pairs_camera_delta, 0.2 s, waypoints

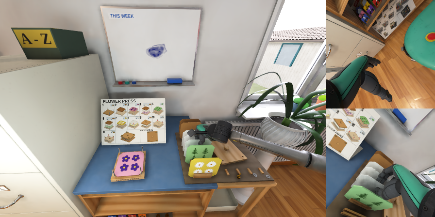R 187 168 612, -1 78 63, -4 -63 78, 16, tips 15 31 124, 24 62 125, 6 63 125, -10 40 66, -21 39 59. L -378 856 385, -17 97 15, 7 17 -98, 96, tips 15 12 123, 21 -106 124, 4 -106 125, -13 -107 122, -28 -104 102. Base. Head -3 26. Camera 1392, 0 -87 -50

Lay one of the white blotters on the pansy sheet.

R: position x=+0 y=+0 z=+0 grip=-8 thumb thumb_x=+0 thumb_y=+4 thumb_z=+0 index index_x=+0 index_y=-4 index_z=+0 middle middle_x=+0 middle_y=-5 middle_z=+0 ring ring_x=+0 ring_y=+0 ring_z=+0 little little_x=+0 little_y=-1 little_z=+0 | L: thumb thumb_x=+0 thumb_y=+0 thumb_z=+0 | base forward=+0 left=+0 turn_left=+0.0
